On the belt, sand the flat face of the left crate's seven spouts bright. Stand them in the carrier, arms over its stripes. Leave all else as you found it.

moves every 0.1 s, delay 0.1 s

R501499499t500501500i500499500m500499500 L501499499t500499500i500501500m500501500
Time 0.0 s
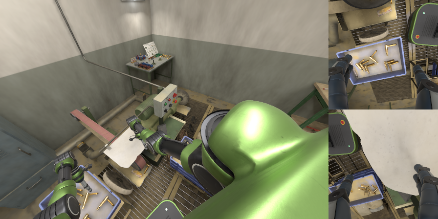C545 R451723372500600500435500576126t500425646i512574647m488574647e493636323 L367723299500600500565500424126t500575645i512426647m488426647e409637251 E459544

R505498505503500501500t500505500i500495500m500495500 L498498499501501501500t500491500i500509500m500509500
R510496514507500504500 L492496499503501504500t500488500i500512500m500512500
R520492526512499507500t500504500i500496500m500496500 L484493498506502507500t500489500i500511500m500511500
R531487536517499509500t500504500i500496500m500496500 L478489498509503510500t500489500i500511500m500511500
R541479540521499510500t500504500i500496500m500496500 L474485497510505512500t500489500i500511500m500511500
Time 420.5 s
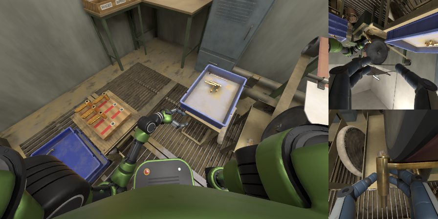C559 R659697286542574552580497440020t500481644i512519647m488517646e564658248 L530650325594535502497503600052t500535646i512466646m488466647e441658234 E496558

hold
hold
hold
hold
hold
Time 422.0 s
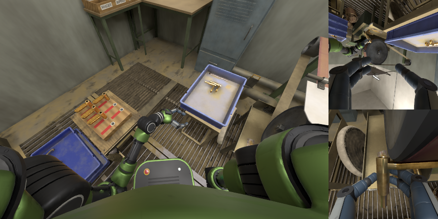C559 R659697286542574553580497440020t500481644i512519646m488517646e564658249 L530650325594535502497503600052t500535646i512466646m488466647e441658234 E496558

hold
hold
hold
hold
hold
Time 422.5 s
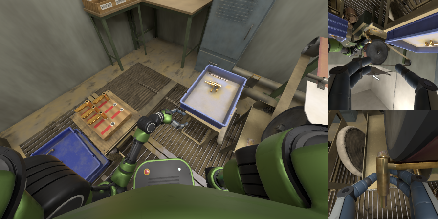C559 R659697286542574553580497440020t500481644i512519646m488517646e564658249 L530650325594535502497503600052t500535646i512466646m488466647e441658234 E496558

hold
hold
hold
hold
hold
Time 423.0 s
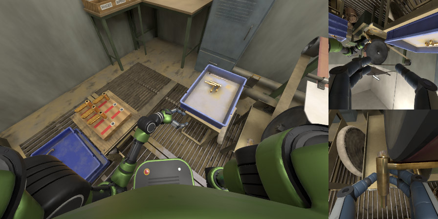C559 R659697286542574553580497440020t500481644i512519646m488517646e564658249 L530650325594535502497503600052t500535646i512466646m488466647e441658234 E496558

hold
hold
hold
hold
hold
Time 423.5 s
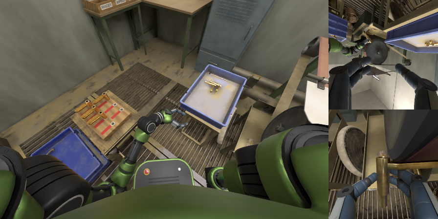C559 R659697286542574553580497440020t500481644i512519646m488517646e564658249 L530650325594535502497503600052t500535646i512466646m488466647e441658234 E496558

hold
hold
hold
hold
hold
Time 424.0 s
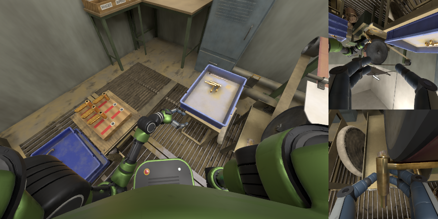C559 R659697286542574553580497440020t500481644i512519646m488517646e564658249 L530650325594535502497503600052t500535646i512466646m488466647e441658234 E496558

R499496499
R499495499
hold
R499495499
hold
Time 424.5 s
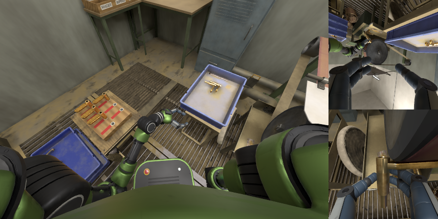C559 R659697286542574553580497440020t500481644i512519646m488517646e564658249 L530650325594535502497503600052t500535646i512466646m488466647e441658234 E496558

hold
hold
hold
hold
hold
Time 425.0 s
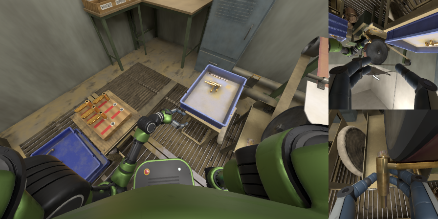C559 R659696286542574552580497440020t500481644i512519646m488517646e564658249 L530650325594535502497503600052t500535646i512466646m488466647e441658234 E496558

hold
hold
hold
hold
hold
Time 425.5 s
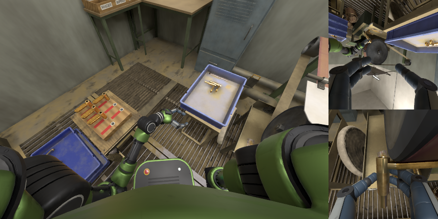C559 R659696286542574552580497440020t500481644i512519646m488517646e564658249 L530650325594535502497503600052t500535646i512466646m488466647e441658234 E496558

hold
hold
hold
hold
hold
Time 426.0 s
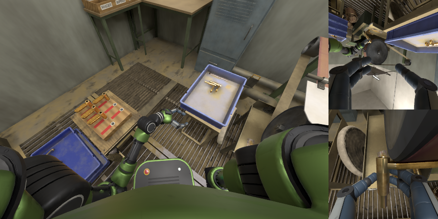C559 R659696286542574552580497440020t500481644i512519646m488517646e564658249 L530650325594535502497503600052t500535646i512466646m488466647e441658234 E496558

hold
hold
hold
hold
hold
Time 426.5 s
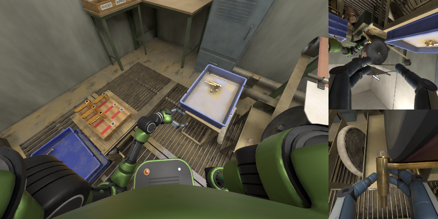C559 R659696286542574552580497440020t500481644i512519646m488517646e564658249 L530650325594535502497503600052t500535646i512466646m488466647e441658234 E496558

hold
hold
Rt500526489i500470484m500476489
R501497500
R501498501
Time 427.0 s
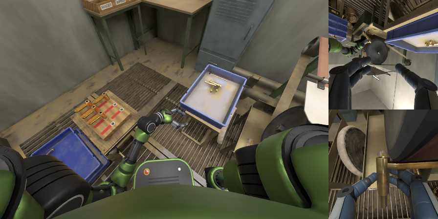C559 R659696286542574552580497440020t500481644i512519646m488517646e564658249 L530650325594535502497503600052t500535646i512466646m488466647e441658234 E496558

R501499501501499499500
hold
hold
hold
hold
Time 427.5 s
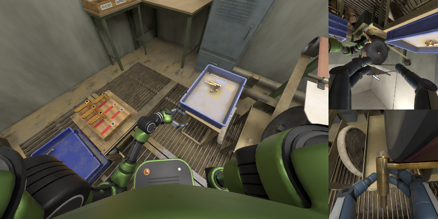C559 R659697286541574553581498441020t500480644i512519646m488517646e564658248 L530650325594535502497503600052t500535646i512466646m488466647e441658234 E496558

hold
hold
hold
hold
hold
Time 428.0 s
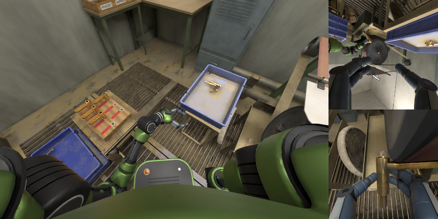C559 R659697286541574553581498441020t500480644i512519646m488517646e564658248 L530650325594535502497503600052t500535646i512466646m488466647e441658234 E496558

hold
hold
R500497500
R500498500
R500499501
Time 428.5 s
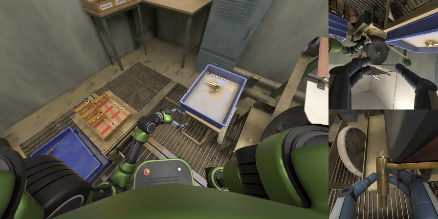C559 R659697287541574553581498441020t500480644i512519646m488517646e564658248 L530650325594535502497503600052t500535646i512466646m488466647e441658234 E496558

R501500501
R501501502
R502502503
R502503504
R503504504
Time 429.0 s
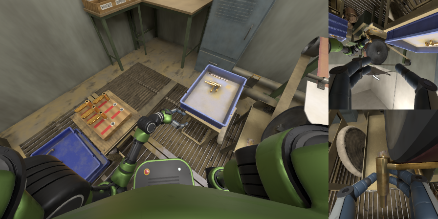C559 R660699287541574553581498441020t500480644i512518646m488517646e565658249 L530650325594535502497503600052t500535646i512466646m488466647e441658234 E496558

R503504504
R503503504
R503504504
R503504504
R504504504
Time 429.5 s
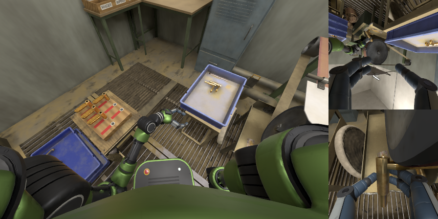C559 R661701289541574554581498441020t500480644i512518646m488517646e566658249 L530650325594535502497503600052t500535646i512466646m488466647e441658234 E496558

R503504504
R503504504
R503503504
hold
R501499501499500499500
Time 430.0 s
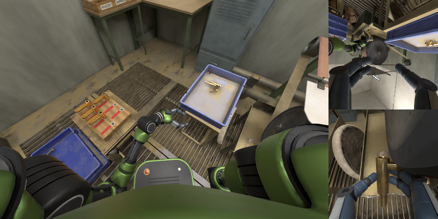C559 R663704291541574554581498441020t500480644i512518646m488517646e568657249 L530650325594535502497503600052t500535646i512466646m488466647e441658234 E496558

R500498500
hold
Rt500518492i500480489m500485493
R499500500t500516490i500491498m500490496
R499498499t500517490i500491498m500489496
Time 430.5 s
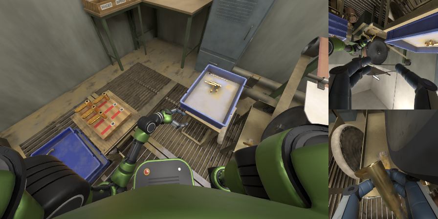C559 R663704291542574553581497441000t500496640i512500638m488501640e568657249 L530650325594535502497503600052t500535646i512466646m488466647e441658234 E496558

Rt500518490i500490497m500489496
Ri500488495m500487494
hold
Rt500518489i500487494m500486493
Rt500519488i500487494m500486493
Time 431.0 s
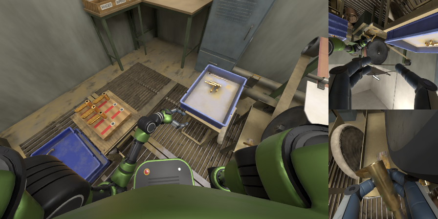C559 R663704291542574553581496441000t500497640i512501641m488501641e568657249 L530650325594535502497503600052t500535646i512466646m488466647e441658234 E496558

hold
hold
Ri500487493m500485492
R497501497
R494505493
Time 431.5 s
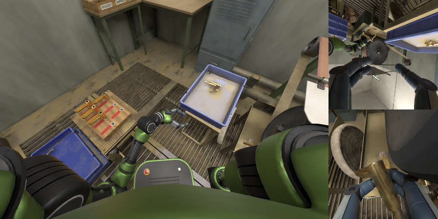C559 R663704291542574553581496441000t500497640i512500641m488501641e568657249 L530650325594535502497503600052t500535646i512466646m488466647e441658234 E496558

R490511487
R486516482
R486517482
hold
hold
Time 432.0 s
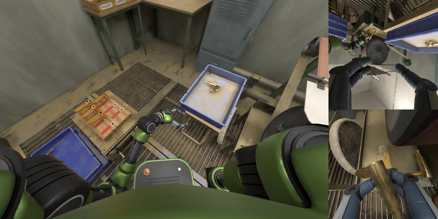C559 R659710286542574553581497441000t500497640i512500641m488501641e565658249 L530650325594535502497503600052t500535646i512466646m488466647e441658234 E496558

hold
hold
hold
R499498499
hold
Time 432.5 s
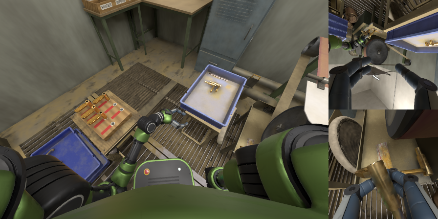C559 R659711286542574553581497441000t500497640i512500641m488501641e564658248 L530650325594535502497503600052t500535646i512466646m488466647e441658234 E496558

hold
hold
hold
Rt500519489
hold
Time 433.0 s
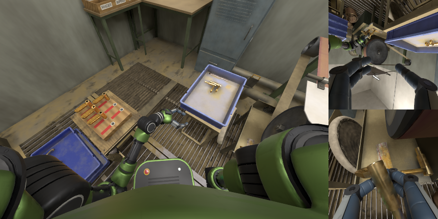C559 R659711286542574553581497441000t500497640i512500641m488501641e564658248 L530650325594535502497503600052t500535646i512466646m488466647e441658234 E496558

Ri500486493m500485492
hold
Rm500484491
Rt500520488
hold
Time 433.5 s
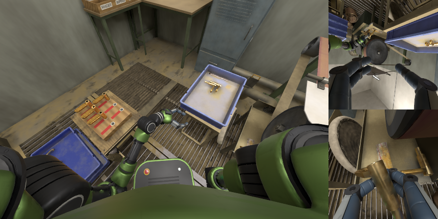C559 R659711286542574553581497441000t500496641i512500642m488500641e564658248 L530650325594535502497503600052t500535646i512466646m488466647e441658234 E496558

hold
hold
hold
hold
hold
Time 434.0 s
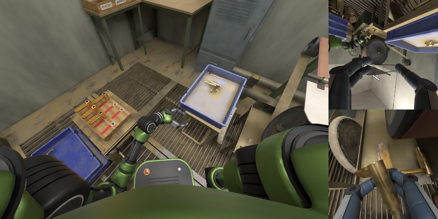C559 R659711286542574553581497441000t500497641i512500642m488500641e564658248 L530650325594535502497503600052t500535646i512466646m488466647e441658234 E496558

hold
Rm500484491
hold
hold
R495493490 L497500501497499498500
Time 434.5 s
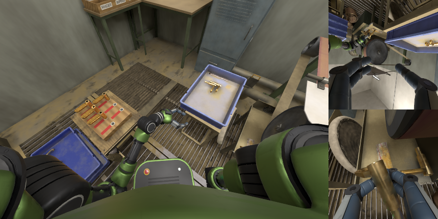C559 R659711286542574553581497441000t500497641i512500642m488500641e564658248 L530650325594535502497503600052t500535646i512466646m488466647e441658234 E496558

R491487481 L494502503493497497500
R485477475501500498500 L490504505488495495500
R480468478502499496500 L487505506484493493500
R476459491503498492500 L486505507482493492500
R474453505504496490500 L486505507481492492500
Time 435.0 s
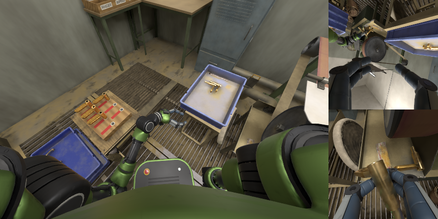C559 R654704279544572554581495441000t500497641i512500642m488500641e560658248 L528651326595530502492516598052t500535646i512466646m488466647e441658234 E496558

R472450517505495488500 L486506507481492492500
R471449522506494487500 L486506507481492492500
R470449525506493487500 L485506508481492491500
R470450527506491487500 L485505508481492491500
R469452529506490488500 L485505508480492491500
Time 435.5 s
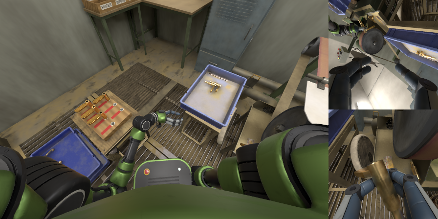C559 R644686286550561561583486446000t500497641i512500642m488500641e546658250 L523653330598520506486541590052t500535646i512466646m488466647e442658233 E496558

R468454531506489489500 L486505507480492492500
R467456532506488490500 L486505507480492492500
R466458534506487490500i500486493 L486505507481492492500
R465461535506485490500 L486505508481492492500
R464465537506484491500 L486505507481492491500
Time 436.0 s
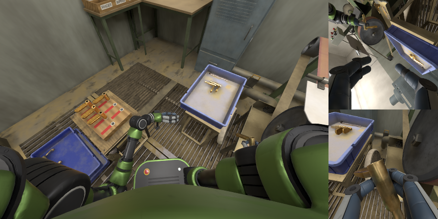C559 R632669298548549573587477457000t500497641i512500642m488500641e537657249 L517655333599511513483565574052t500535646i512466646m488466647e443658232 E496558

R464469538506482492500m500484491 L486505507481492491500
R463473539505481493500i500486492 L486505507481492491500
R463478539505480493500 L486505507481492492500
R463482540505479494500 L486505508481492492500
R463486540505478495500 L486505508481492492500
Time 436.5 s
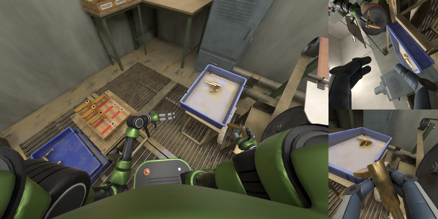C559 R618658314534539585592469477000t500497641i512500642m488500641e534656245 L512657336598504521485583553052t500535646i512466646m488466647e443658232 E496558

R463490540504478495500 L486505507481492492500
R462494540504478496500 L486505507481492491500
R461497539503478496500 L486505507481492491500
R460499538503478497500 L486505507481492491500
R459500537502478497500 L485505507481492492500
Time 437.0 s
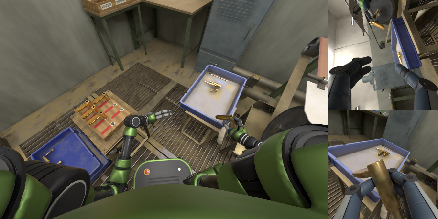C559 R603655330511533594593464502000t500497641i512500642m488500641e539657241 L507659339595500531491595529052t500535646i512466646m488466647e444658233 E496558

R457502535502478497500 L486505507481492492500
R455502534502478496500 L485506507480492492500
R453503531503478496500 L486506507480492491500
R451503529503478495500 L485506508481492491500
R450503526503478495500 L486505508481492491500
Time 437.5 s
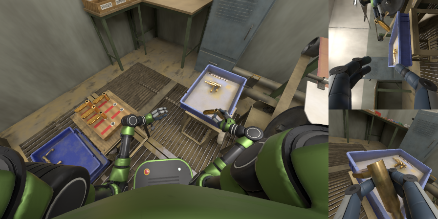C559 R585656343485530594587458527000t500497641i512500642m488500641e546658241 L501661342591499542500600503052t500535646i512466646m488466647e444658234 E496558

R449504523503478495500 L486505507481492492500
R448504521503478495500 L486505507481492492500
R447505519503478494500i500486492 L485506507481492492500
R446505516503479494500 L485506507481492491500
R446505515503479494500m500484490 L485506507481492491500
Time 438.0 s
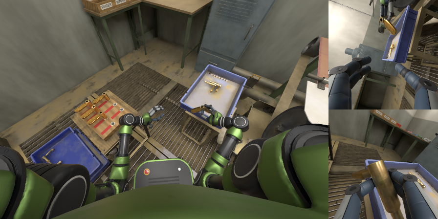C559 R565658352461528588573451548000t500497641i512500642m488500641e551658243 L496663346586500551513597478052t500535646i512466646m488466647e445658235 E496558

R446505513503479494500 L485506507481492491500
R445505512504479493500 L485506507481492492500
R445504513504479493500 L485506507480493492500
R445504513505479494500 L485505507480492492500
R445503516505479494500t500521486m500486493 L485505507481492491500
